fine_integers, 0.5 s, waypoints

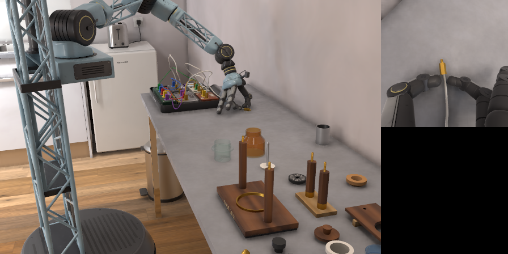R 792 -51 7, 5 -50 -86, -96 -26 9, 12, tips 0 -19 157, 30 123 158, 0 16 160, -30 125 157. Base. Camera -250 -1659 599, 41 85 -33, 90 -44 -3
79171,-5081,750,21695,-16257,5004,1192,0,-1888,15750,3034,12327,15835,0,1633,16001,-3034,12479,15678,0,0,0

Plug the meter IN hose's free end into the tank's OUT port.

79189,-5051,777,21688,-16248,4989,48,0,-1282,15760,3034,12501,15712,0,702,16007,-3034,12562,15592,10,0,-6
